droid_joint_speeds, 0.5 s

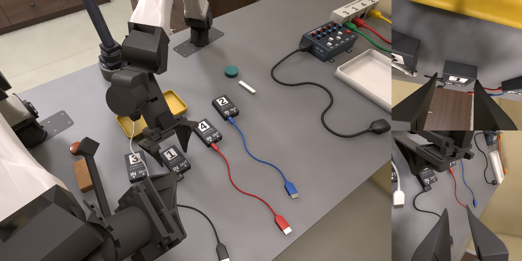R joints 0 37 72 72 34 16, 449 -156 132, 0 83 -56, 28 54 79, 32. L joints 59 31 92 27 122 44, 363 -81 24, 67 -9 -74, 12 99 -1, 63. Camera 617 -242 535, -43 40 -81, 69 73 0

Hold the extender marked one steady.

[0.00, 0.00, 0.00, 0.00, 0.00, 0.00, 0.58, 0.00, 0.01, 0.00, 0.01, -0.02, 0.00, 0.54]
